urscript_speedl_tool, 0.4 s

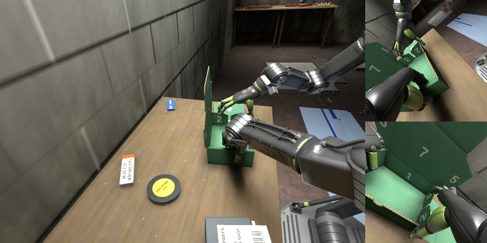R 212 493 736, -6 100 0, -98 -6 19, 96, tips 25 -6 125, 21 125 111, 4 133 107, -12 126 108, -30 122 87. L 157 513 521, -2 100 0, -16 0 -99, 10, tips 15 -32 124, 23 -59 125, 6 -55 124, -10 -43 54, -22 -41 53. Base. Camera 1356, -4 56 83, 100 6 0

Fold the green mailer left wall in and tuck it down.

speedl(in_tool([-0.001, -0.002, -0.001, 0.00, 0.00, 0.00]), a=5) # right
rq_move(0) # right
set_thumb([0.000, 0.000, 0.000]) # right
set_index([0.000, 0.000, 0.000]) # right
set_middle([0.000, 0.000, 0.000]) # right
set_ring([0.000, 0.000, 0.000]) # right
set_little([0.000, 0.000, 0.000]) # right
speedl(in_tool([0.003, 0.001, 0.035, 0.00, 0.00, 0.00]), a=5) # left
rq_move(255) # left
set_thumb([0.000, 0.000, 0.000]) # left
set_index([0.000, 0.000, 0.000]) # left
set_middle([0.000, -0.003, 0.000]) # left
set_ring([0.000, 0.000, 0.000]) # left
set_little([0.000, 0.000, 0.000]) # left
set_base([0.000, 0.000, 0.000])
